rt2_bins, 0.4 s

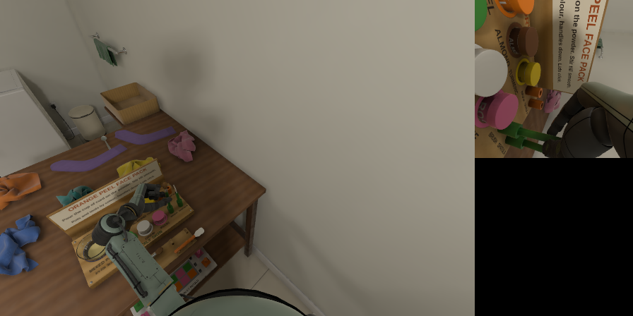R 602 286 118, 49 -69 -53, 81 58 0, 0, tips 20 44 148, 22 69 150, 8 54 75, -14 52 67. Base. Head 0 44. Camera 111 0 814, 72 0 -70, 0 -100 0

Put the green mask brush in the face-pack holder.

0 121 129 126 127 101 130 255 128 128 128 128 128 128 128 128 128 128 128 128 128 128 128 128 128
